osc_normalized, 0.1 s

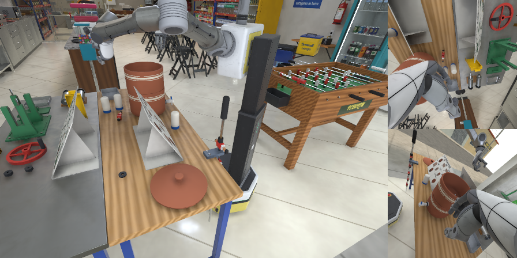R 645 18 1189, 0 0 -100, -27 96 0, 36, tips 14 25 134, 25 77 136, 6 77 136, -11 43 71. L 591 598 1248, 98 -13 -17, 18 10 98, 22, tips 15 -24 122, 17 -78 124, 7 -47 80, -11 -43 71. Base. Camera -402 1214 1481, 44 -72 -54, -84 -54 4

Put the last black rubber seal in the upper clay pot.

[0.000, 0.000, 0.000, 0.000, 0.000, 0.000, 0.30, 0.000, 0.000, 0.000, 0.000, 0.000, 0.000, 0.000, 0.000, 0.000, 0.000, 0.000, 0.000, -0.086, 0.056, -0.041, 0.030, 0.067, -0.007, 0.48, 0.000, 0.000, 0.000, 0.000, 0.000, 0.000, 0.000, 0.000, 0.000, 0.000, 0.000, 0.000, 0.000, 0.000, 0.000]
